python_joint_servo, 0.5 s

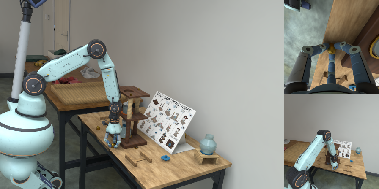R joints 20 43 114 13 14 -21, 379 -157 17, 1 0 -100, 98 -19 1, 17, tips 0 -16 146, 14 8 146, -15 9 146. Torso joints 248. Base. Camera -340 -1540 839, 52 80 -30, 85 -52 9
arm.servo_j([0.352, 0.752, 1.994, 0.226, 0.246, -0.373])
arm.gripper.move(0.017)
arm.move_thumb(0.000, -0.016, 0.146)
arm.move_index(0.014, 0.008, 0.146)
arm.move_middle(-0.015, 0.009, 0.146)
torso.move(0.248)
base.move(0.000, 0.000, 0.000)

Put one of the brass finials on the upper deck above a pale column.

arm.servo_j([0.360, 0.645, 2.027, 0.179, 0.318, -0.330])
arm.gripper.move(0.002)
arm.move_thumb(0.000, -0.001, 0.139)
arm.move_index(-0.004, -0.002, 0.135)
arm.move_middle(0.004, -0.002, 0.135)
